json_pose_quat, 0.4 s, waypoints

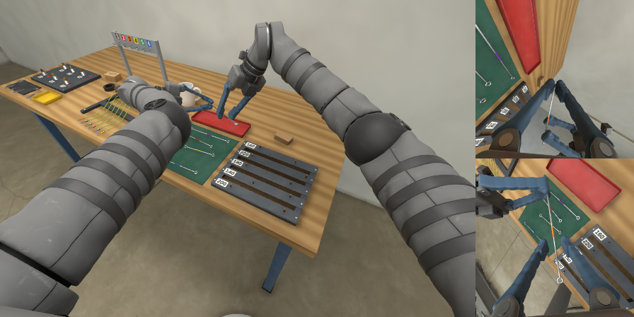R 669 121 184, 4 46 -89, 49 -78 -39, 29. L 769 206 154, 48 -79 -38, 38 -21 90, 3. Camera 100 10 574, 69 9 -72, 13 -99 0
{"right": {"position": [0.669, 0.121, 0.184], "rotation": [0.225, -0.941, -0.242, -0.077], "gripper": 0.029}, "left": {"position": [0.769, 0.206, 0.154], "rotation": [0.548, 0.771, 0.311, 0.093], "gripper": 0.003}}

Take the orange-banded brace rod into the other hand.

{"right": {"position": [0.669, 0.121, 0.183], "gripper": 0.000}}
